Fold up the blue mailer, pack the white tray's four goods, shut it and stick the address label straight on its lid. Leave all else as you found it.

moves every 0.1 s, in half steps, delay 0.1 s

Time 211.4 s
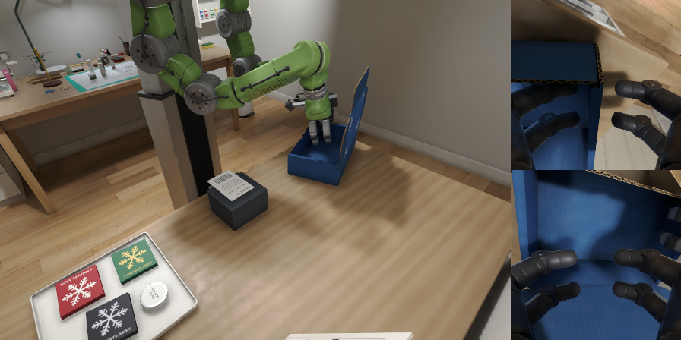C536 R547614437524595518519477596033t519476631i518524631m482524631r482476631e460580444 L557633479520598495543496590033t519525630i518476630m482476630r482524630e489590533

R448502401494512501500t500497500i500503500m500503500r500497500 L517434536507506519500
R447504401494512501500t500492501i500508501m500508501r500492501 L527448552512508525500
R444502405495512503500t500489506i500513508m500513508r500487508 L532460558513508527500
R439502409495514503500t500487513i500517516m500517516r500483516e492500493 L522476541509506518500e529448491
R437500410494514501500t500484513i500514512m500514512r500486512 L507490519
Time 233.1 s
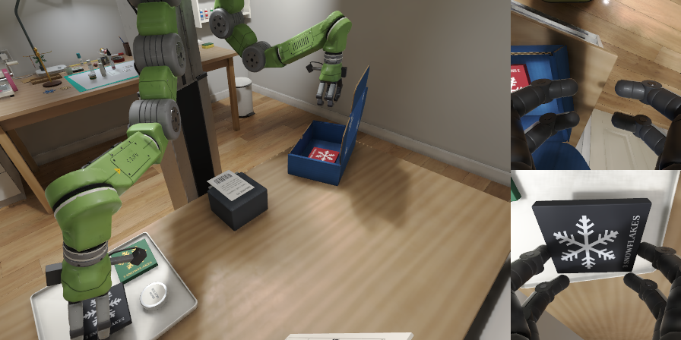C536 R419627311471594482551499414086t518448646i518549646m482539646r482462645e439577400 L562614492500600500549500587033t519524630i518476630m482476630r482524630e500578528

hold
hold
Ri500494500
hold
R500496504m500501500
R501496506
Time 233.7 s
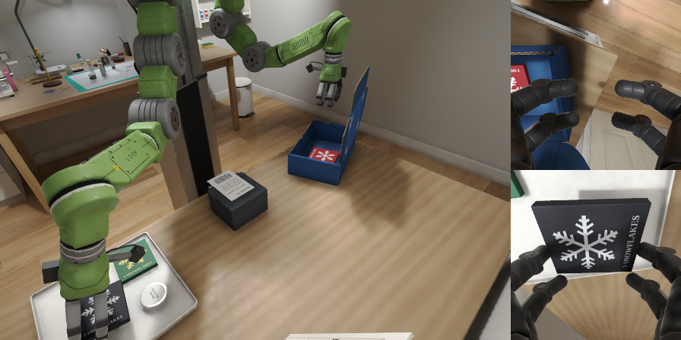C536 R418627311471594483551500414086t518447646i518549646m482541646r482459645e439576399 L562614491500600500549500587033t519524630i518476630m482476630r482524630e500578528

hold
Rr500499500
hold
hold
R526462512
R555430523500498500500
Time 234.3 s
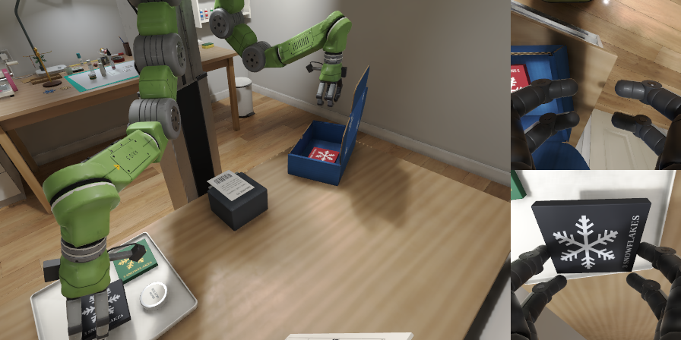C536 R419626312471594483551500414086t518447646i518549646m482542646r482459645e439576399 L562614491500600500549500587033t519524630i518476630m482476630r482524630e500578528

R578428529500490500500
R587452534500480500500
R595474537500470500500
R603490540502466499500
R606498541503462501500
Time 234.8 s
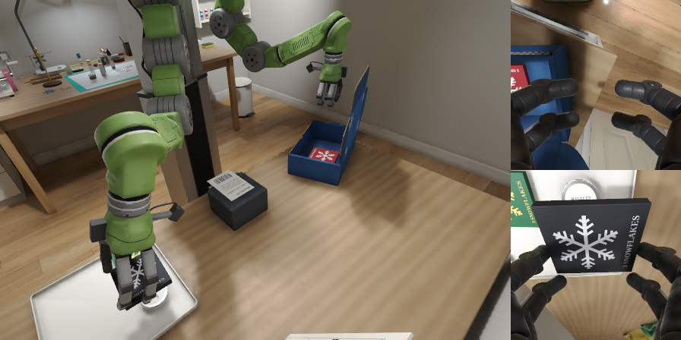C536 R441613319474594477564499424086t518447646i518549646m482542646r482459645e445578405 L562614492500600500549500587033t519524630i518476630m482476630r482524630e500578528

R605500543500462500500
R603498549500464500500
R599498555502464499500
R595498561502464499500
R592498567501466497500
